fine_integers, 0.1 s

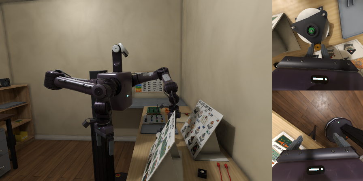R 161 -466 145, 0 0 -100, -84 55 0, 110. L 468 -36 108, 0 0 -100, 26 97 0, 24. Base. Camera 536 -1143 545, -28 95 -15, 96 28 -3
16137,-46561,14529,-14924,27619,39,11000,46816,-3600,10792,4039,31136,-27,2402,0,0,0

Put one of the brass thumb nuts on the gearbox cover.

16151,-46548,14530,-14927,27629,32,11000,46861,-3576,10118,7275,30558,-18,0,0,-2,2
